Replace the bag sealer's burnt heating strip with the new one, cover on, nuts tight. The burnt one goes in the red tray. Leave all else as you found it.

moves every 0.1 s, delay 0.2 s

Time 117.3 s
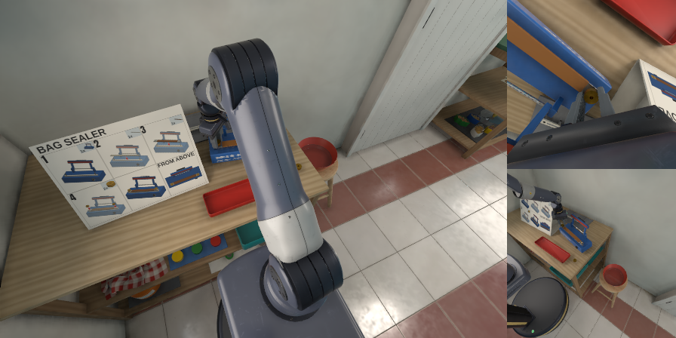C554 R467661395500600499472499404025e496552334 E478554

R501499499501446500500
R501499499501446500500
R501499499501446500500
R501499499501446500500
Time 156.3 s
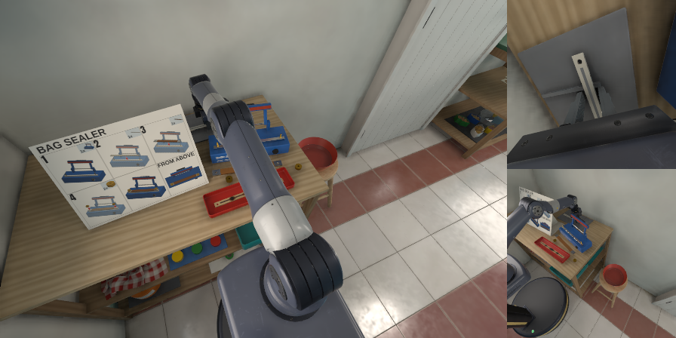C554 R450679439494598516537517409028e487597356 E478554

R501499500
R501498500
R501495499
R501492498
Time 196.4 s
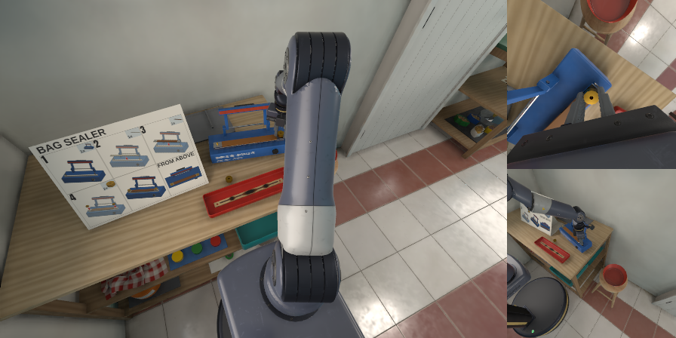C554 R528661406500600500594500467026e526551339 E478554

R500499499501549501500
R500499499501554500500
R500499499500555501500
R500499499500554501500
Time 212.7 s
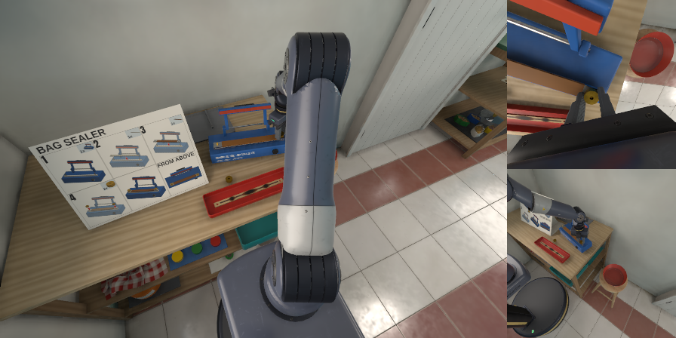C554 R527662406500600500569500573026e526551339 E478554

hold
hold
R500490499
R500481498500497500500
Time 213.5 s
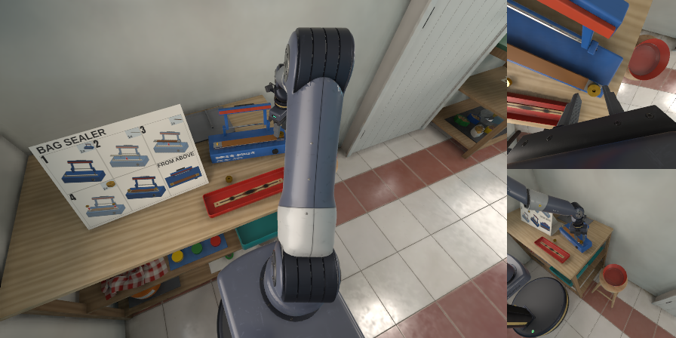C554 R526655405500600500557500582043e525548336 E478554

R484500486500446500500
R483500486500444500500
R483500486500444500500
R484501486500444500500
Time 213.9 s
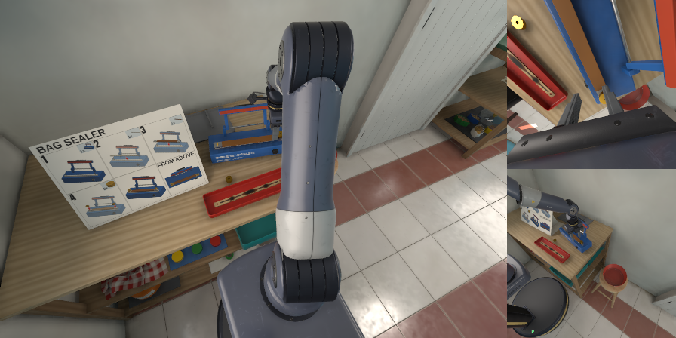C554 R519653400500600500485500599043e523544332 E478554

R484502486500445500500
R484502487500446500500
R483502486500444499500
R484503486500444499500
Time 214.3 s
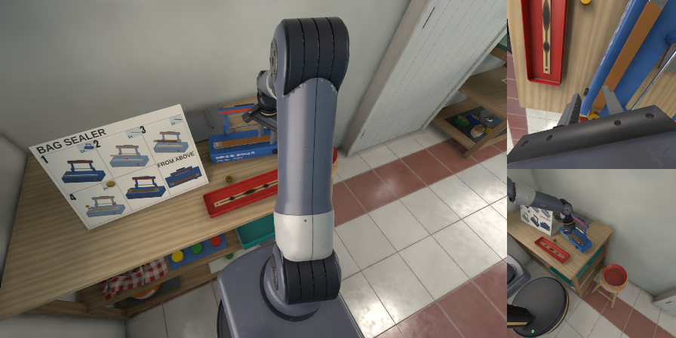C554 R512654394500600500416500554043e519542329 E478554

R484503486499444500500
R484502487499445500500
R483503486500444500500
R484504486500445500500
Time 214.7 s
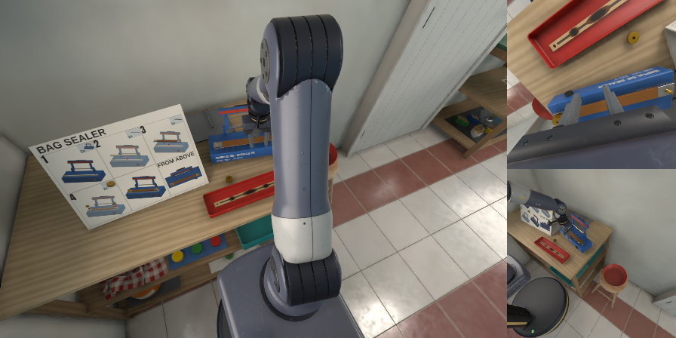C554 R505656388500600500404500473043e516540326 E478554

R484506486500445500500
R483506487500444500500
R483507486500444500500
R484508486500444500500
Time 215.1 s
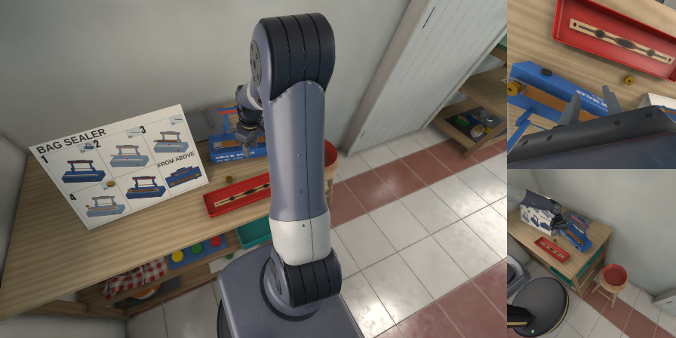C554 R497658382500600500455500411043e513539324 E478554

R484509486500444500500
R484510486500444500500
R484510487500445500500
R484511487500444500500
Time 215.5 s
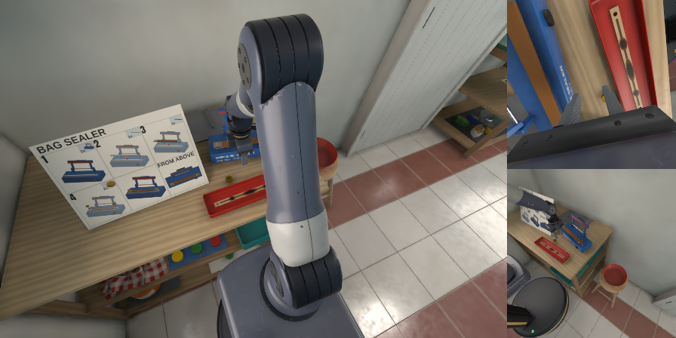C554 R490662377500600500538500407043e509540323 E478554

R484511487500445500500
R484511486500447500500
R487510489501454500500
R489509490500461500500
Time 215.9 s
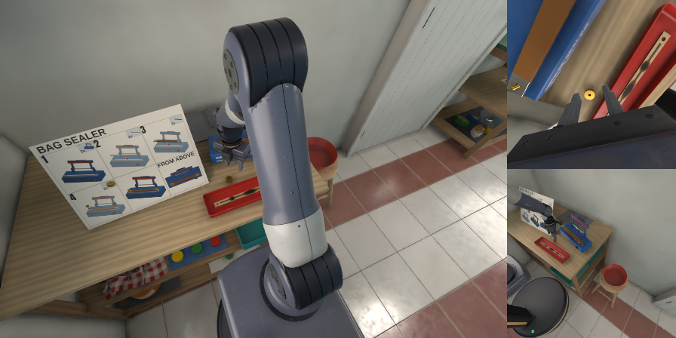C554 R483667371500600499594500466043e504541323 E478554

R491506492500470500500
R495504495500480500500
R498502497500489500500
hold
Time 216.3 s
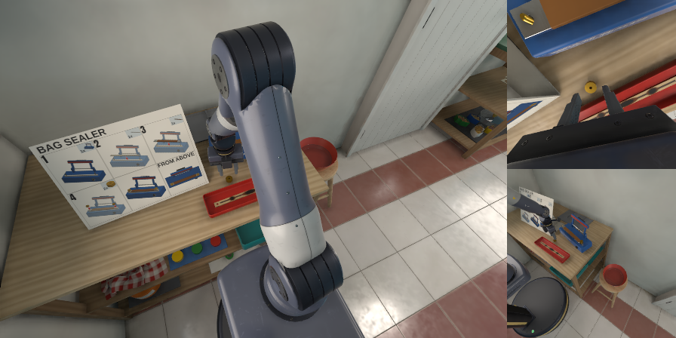C554 R478670367501600500598500521043e500542323 E478554

R500499500
hold
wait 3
R502500500
hold
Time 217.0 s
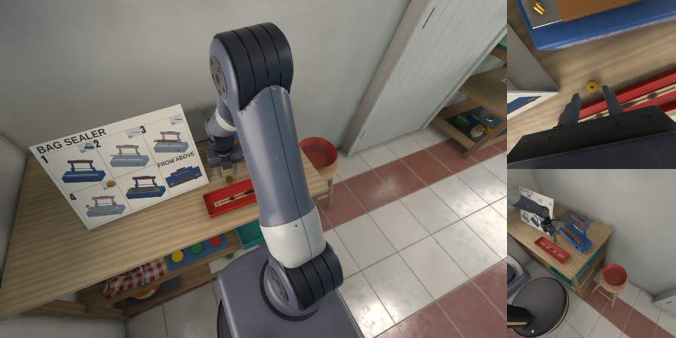C554 R477671367500600500597500524043e500543324 E478554

hold
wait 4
R501506500
R501513500
R501518499
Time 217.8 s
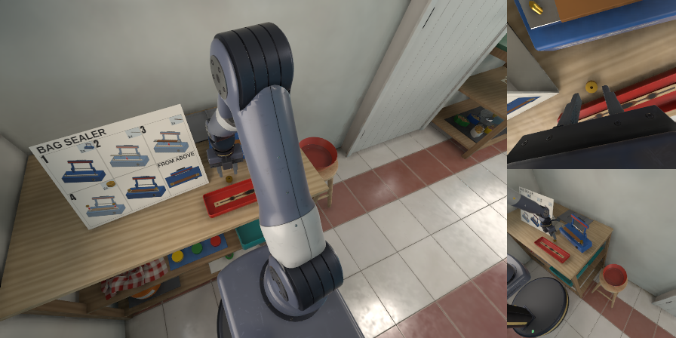C554 R478671367500600500597500524043e499543324 E478554

R501519499
R501516499
R500511500
hold
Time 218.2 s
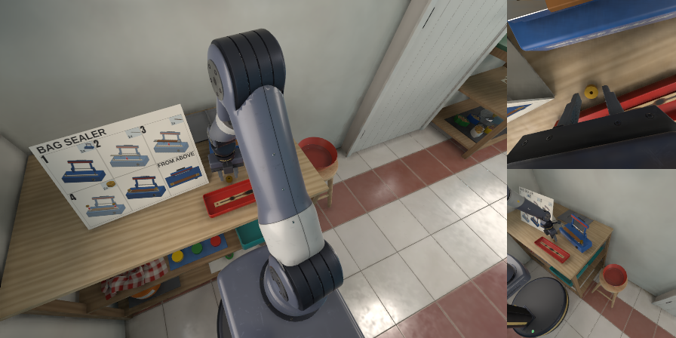C554 R478678367501600500597500524043e497547328 E478554

hold
hold
R501500499
R501500499500500501460
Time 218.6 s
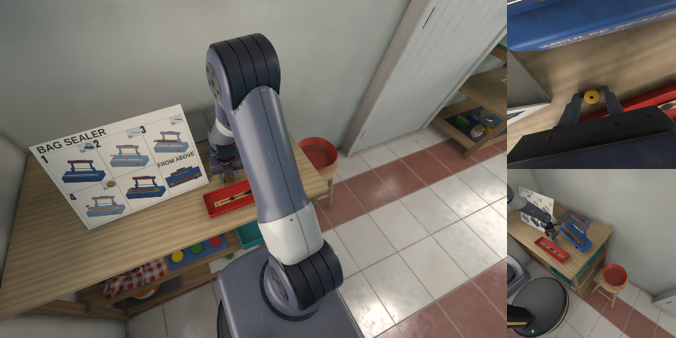C554 R478681367500600500597500524043e497548330 E478554

R501500500500500501460
R501499500500500500461
hold
hold
hold
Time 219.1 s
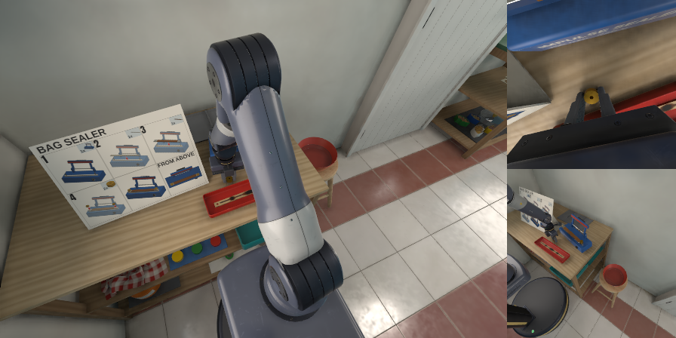C554 R478681367500600500597500524026e497548330 E478554

hold
R500496499
R500492499
R501488500
R501485500
R501486499
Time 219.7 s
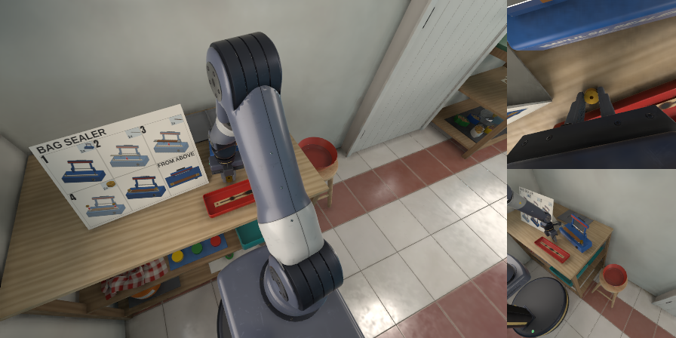C554 R478680367500600500597500524025e497547329 E478554

R500488499
R501493500
hold
hold
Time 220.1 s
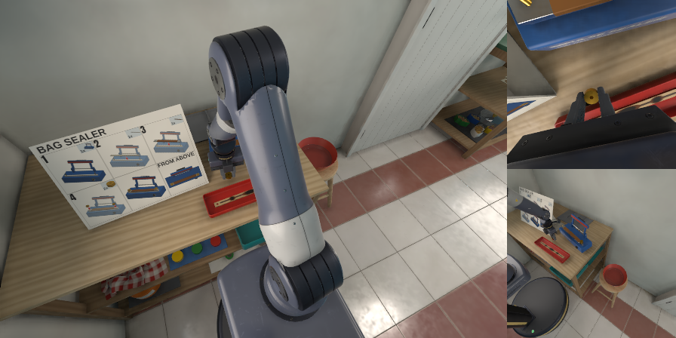C554 R478674367500600500597500524025e499544326 E478554

hold
R498493504
R496487510
R495481515
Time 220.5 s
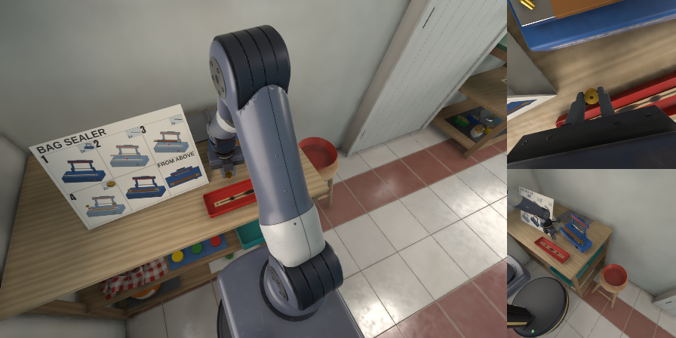C554 R478673367500600500597500524025e499544325 E478554

R494476520
R491472526
R489471530
R487477532
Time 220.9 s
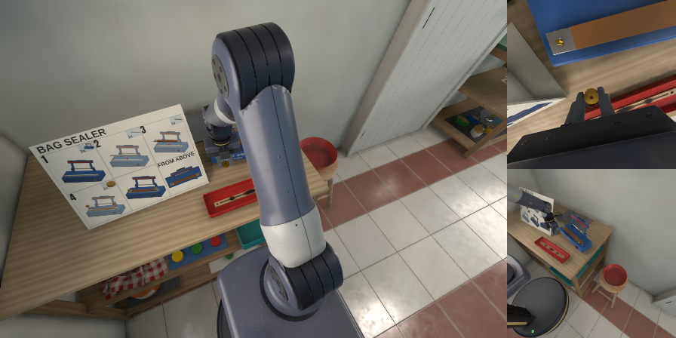C554 R475664375500600500597500524025e500543324 E478554

R487486532
R488492530
R490497524
R494502514
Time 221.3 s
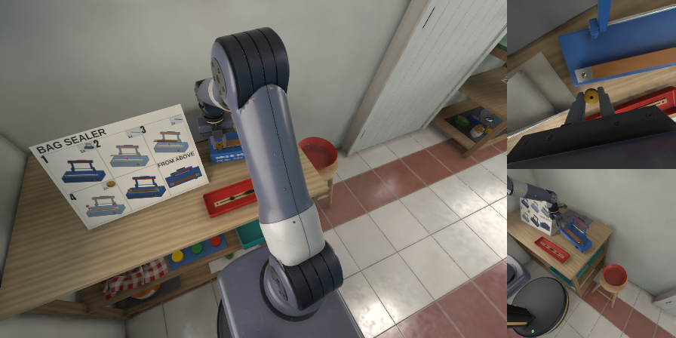C554 R469656391500600499597500524025e498547329 E478554

R497505507
hold
hold
R501499499
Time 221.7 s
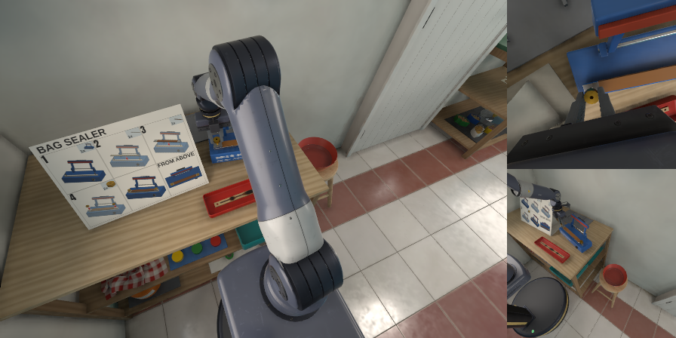C554 R467657395500600500597500524025e497550332 E478554

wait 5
R501500499
R501501499
R501502499
R500503499
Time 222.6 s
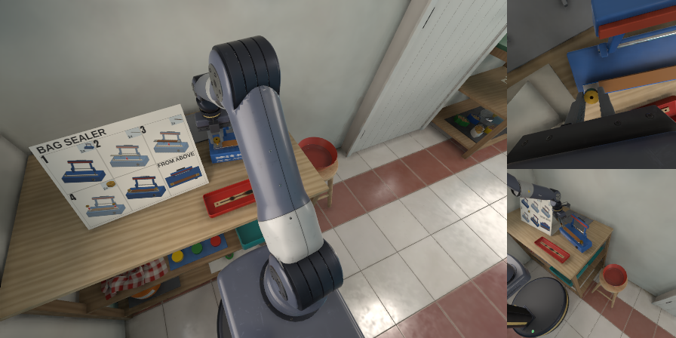C554 R467657395500600500597500524025e497550332 E478554

R500504500
R501504500
R501504499
R501503499
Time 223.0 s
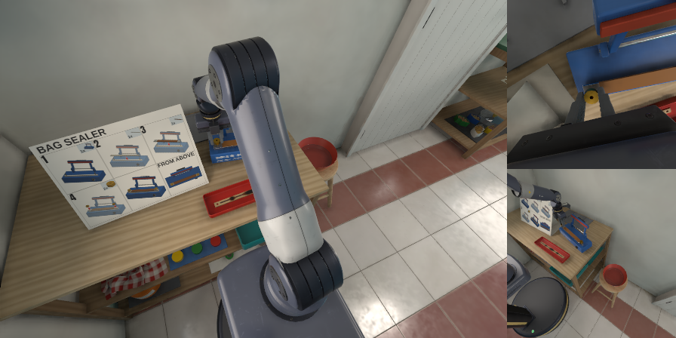C554 R466659395500600500597500524025e496551333 E478554

R501502499500499500500
hold
hold
R501501499500522500500
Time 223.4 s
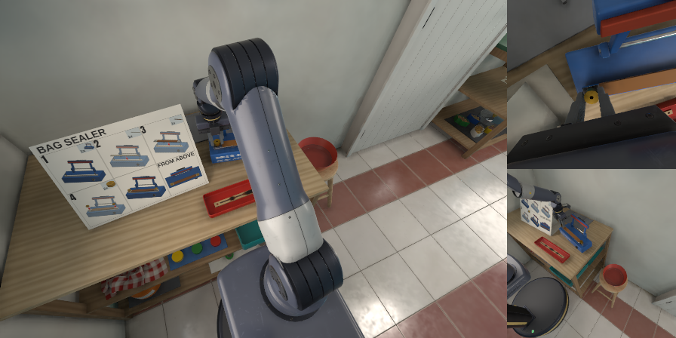C554 R466660395500600500597500525025e496552333 E478554

R501501499500544500500
R501501499500552500500
R501501499500552500500
R501501499500552500500
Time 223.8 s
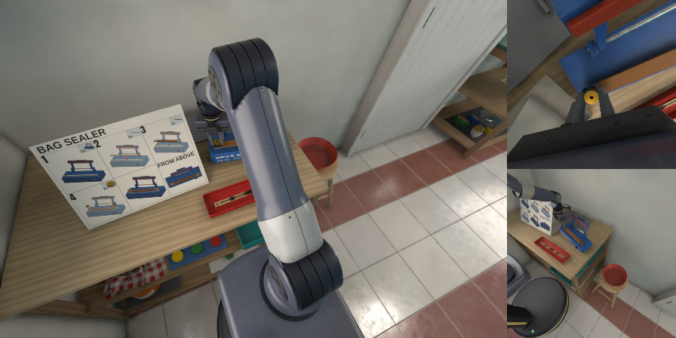C554 R466660395500600500600500493025e496551333 E478554

R501501499500552501500
R501502499500552501500
R501502499500552500500
R501501499500553500500
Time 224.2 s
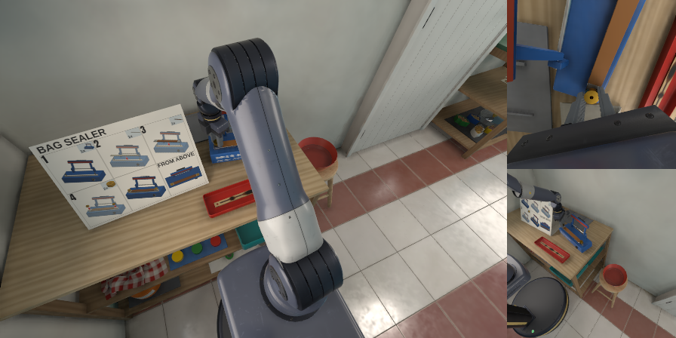C554 R467660395500600500566500424025e496551333 E478554

R501501499500553501500
R501501499500552501500
R501501500500553500500
R501501500500553500500
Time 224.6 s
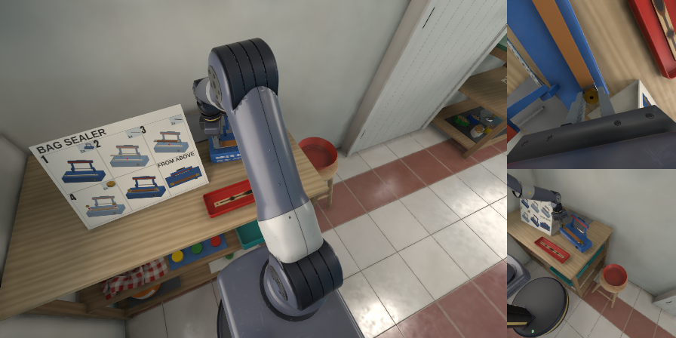C554 R467660395500600500493500400025e496551333 E478554

R501501500500553501500
R501501500500552501500
R501500500500553500500
R501499500500552500500
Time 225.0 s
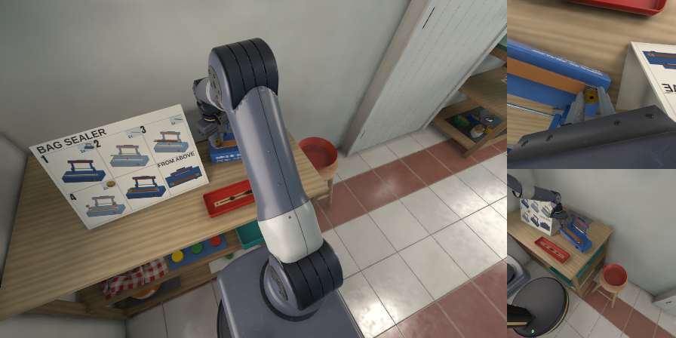C554 R467660395500600500425500434025e496551333 E478554

R501498500501552501500
R501497500501553501500
R501496500500549500500
R501496500500530500500
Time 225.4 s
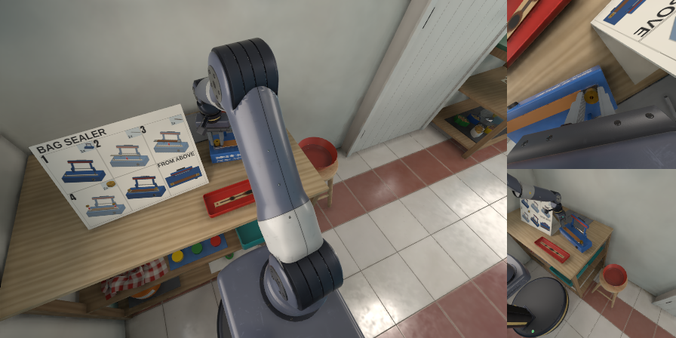C554 R467660395500600500400500507025e496551333 E478554

hold
R501496500501502500500
hold
hold
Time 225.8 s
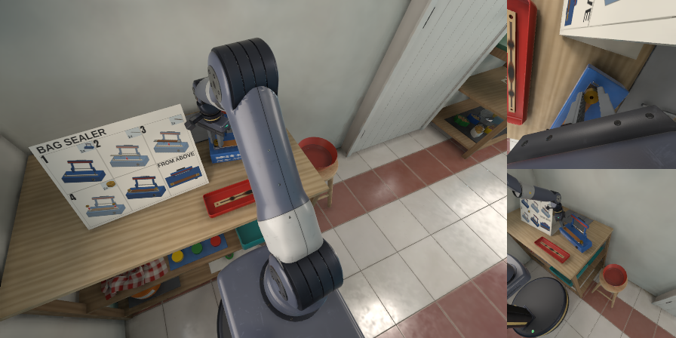C554 R467660395500600499414501552025e496551333 E478554

R501496500500500501515
R501496500500500500510
hold
hold
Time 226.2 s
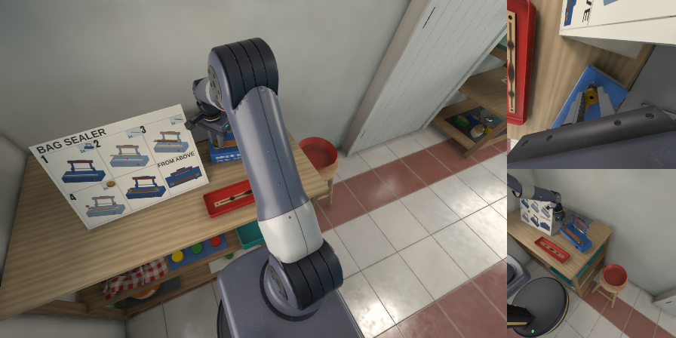C554 R467660395500600500415500552031e497551333 E478554

hold
hold
R501500499500496501500
R501500499500477500500
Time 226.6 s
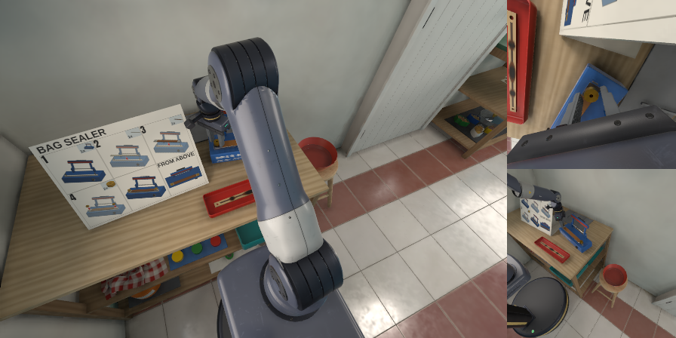C554 R467659395500600500415501552035e496551333 E478554

R501499499500457500500
R501500499500448500500
R501500499500446500500
R501500499500447500500
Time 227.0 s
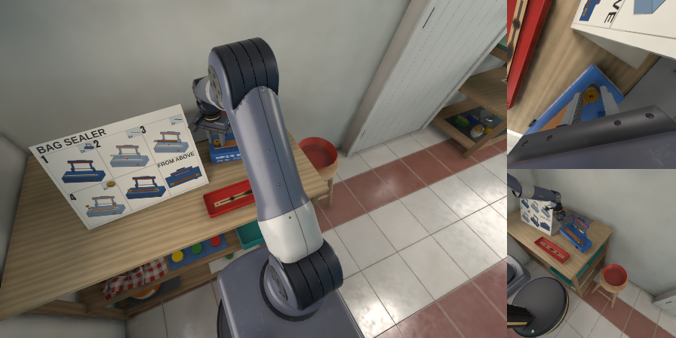C554 R466659395500600500402500521035e496551333 E478554

R501500499500446500500
R501500500500446500500
R501500500501447499500
R501499499501446499500
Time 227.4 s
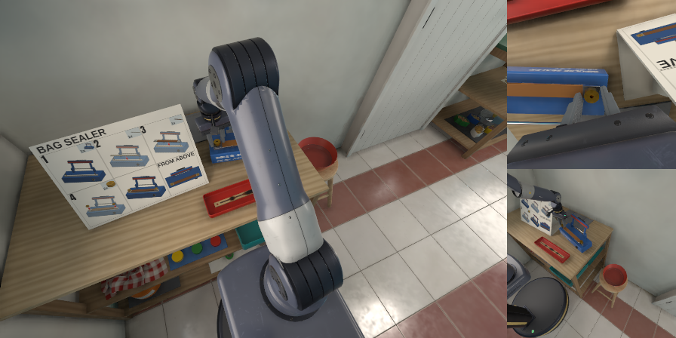C554 R467660395500600500418500443035e497551333 E478554

R500499499500446500500
R500500499500446500500
R501500500500446500500
R501499499500446500500
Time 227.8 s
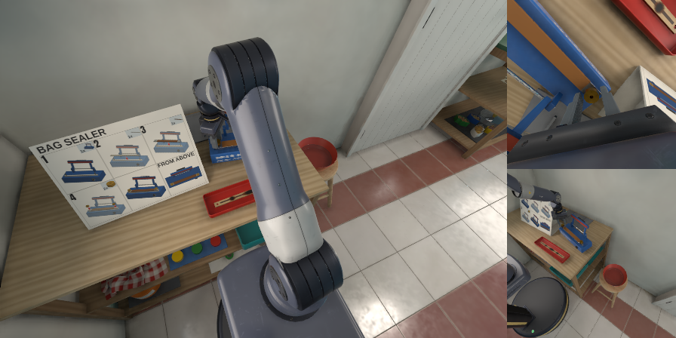C554 R467660395500600500485500401035e496551333 E478554

R501500499500447499500
R501500499500447499500
R501500500500447500500
R501499500500447500500
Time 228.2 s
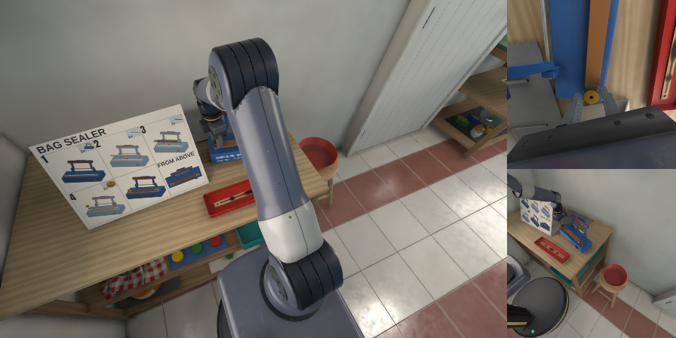C554 R467660395500600500561500421035e496551333 E478554

R501499499500450500500
R500499499500469500500
R501499500501489500500
hold
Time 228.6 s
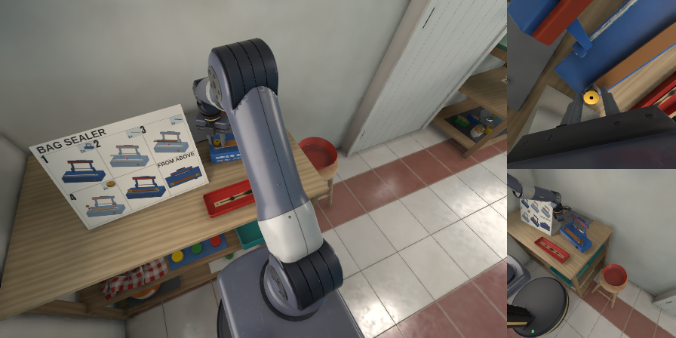C554 R467660395500600499599500488035e496552333 E478554

hold
R500500499500500500465
hold
R501499499
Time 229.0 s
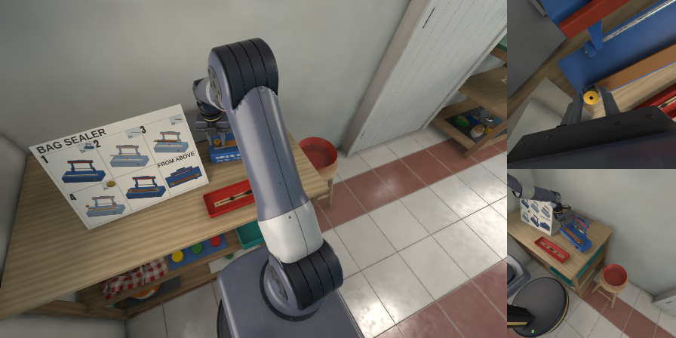C554 R467660395500600500600500498035e496551333 E478554

hold
R501499499500504501500
R501499499500523501500
R501499499500543500500
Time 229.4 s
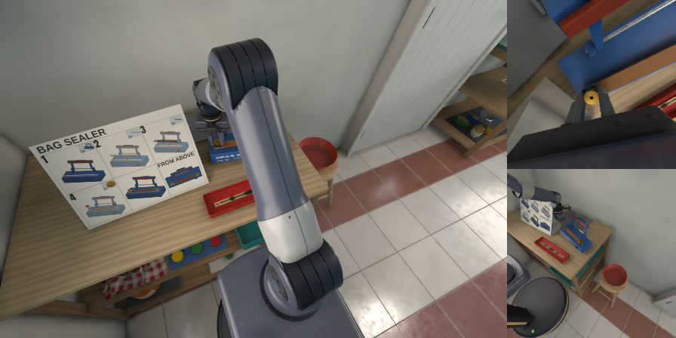C554 R467661395500600500600500498026e496552333 E478554

R501499499500552501500
R501499499500554501500
R501499499500553501500
R501499499500553501500
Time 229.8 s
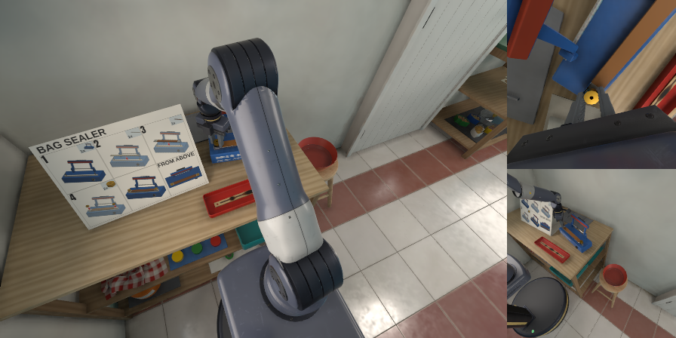C554 R467661395500600500585500447025e496551333 E478554

R501499500500555501500
R501499500500554501500
R501499500500553501500
R500499500500554501500
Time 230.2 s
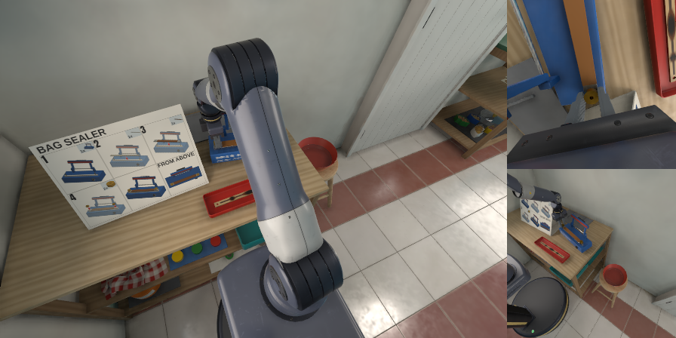C554 R467661395500600500519500402025e496552333 E478554

R500499500501554501500
R501499500501554501500
R501499500500554501500
R501499500500553500500
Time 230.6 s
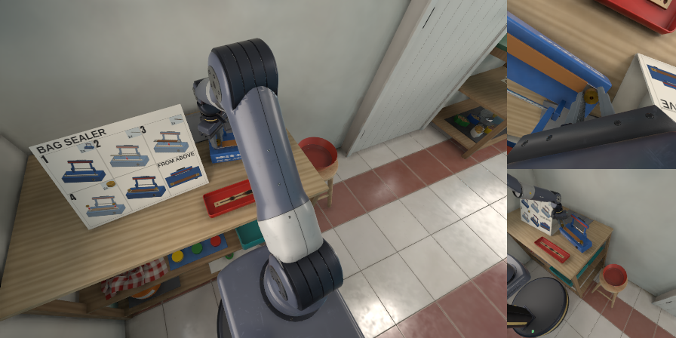C554 R467661395500600500442500418025e496552333 E478554

R501499500500554500500
R501499500500553501500
R501499500500554501500
R501499500500550501500
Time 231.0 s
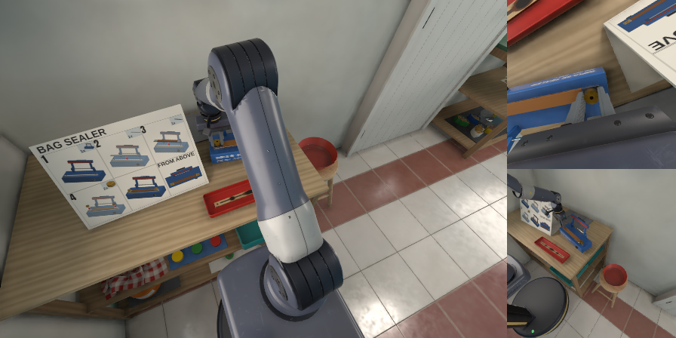C554 R467661395500600500401500486025e496552333 E478554

R501499500501531500500
R501499500501511500500
hold
hold
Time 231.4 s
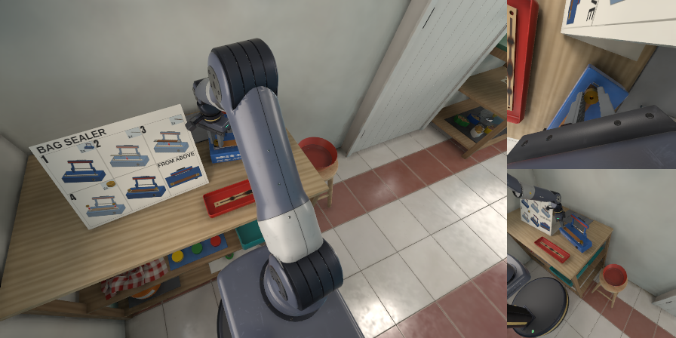C554 R467661395500600500414501551025e496552333 E478554

R501499500500499500515
R501499500500500500510
hold
hold
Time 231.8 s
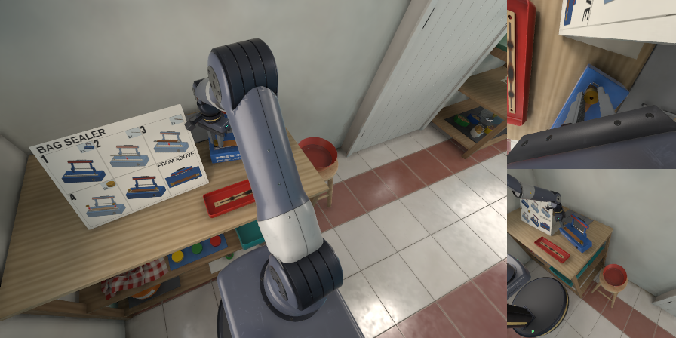C554 R467661395500600499415501552026e496552334 E478554

R501499499500496500500
R501499499500477500500
R501499499500457500500
R501499499500448500500
